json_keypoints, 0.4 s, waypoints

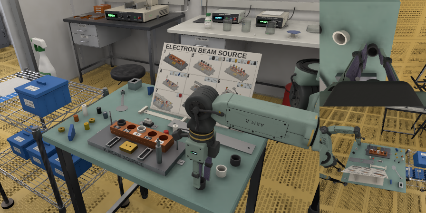R 444 380 37, 0 0 -100, 0 100 0, 30. Base. Camera 211 909 595, 49 -72 -49, -84 -54 -5
{"arm": {"points": [444.0, 380.5, 157.2, 444.1, 355.0, 37.2, 444.2, 405.5, 37.1]}, "base": [0.0, 0.0, 0.000]}

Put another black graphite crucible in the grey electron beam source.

{"arm": {"points": [445.9, 378.9, 179.7, 446.2, 357.6, 59.7, 446.3, 399.9, 59.7]}, "base": [0.0, -0.2, 0.000]}
